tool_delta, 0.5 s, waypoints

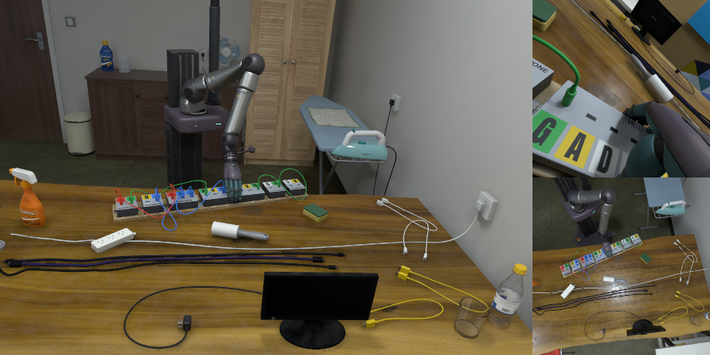R -74 855 1599, 1 100 -2, 26 -2 -97, 96, tips 11 -12 123, 22 108 123, 4 106 124, -13 109 120, -28 98 106. Base. Camera 1647, 3 43 90, 100 -7 0

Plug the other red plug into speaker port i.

R505503506503500499499t507474482i500517489m501519489r501516490l500524481 B500500501
